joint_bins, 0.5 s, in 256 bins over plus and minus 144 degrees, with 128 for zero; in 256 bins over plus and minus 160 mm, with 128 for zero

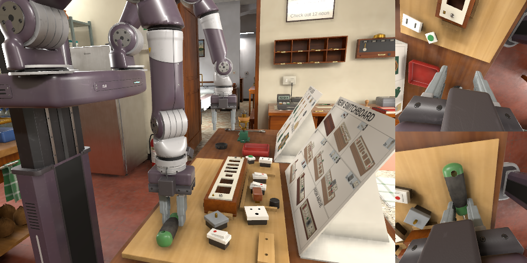R joints -1 45 54 82 44 0 44, 353 -182 31, -1 0 -100, -100 -7 1, 27. L joints 14 28 47 89 0 15 -95, 394 275 143, 0 0 -100, -99 -15 0, 59. Torso joints 870. Base. Camera 551 -662 363, -26 93 -24, 96 26 -3

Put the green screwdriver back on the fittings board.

128 127 130 127 128 128 128 103 128 128 128 128 128 128 128 159 128 128 128 128
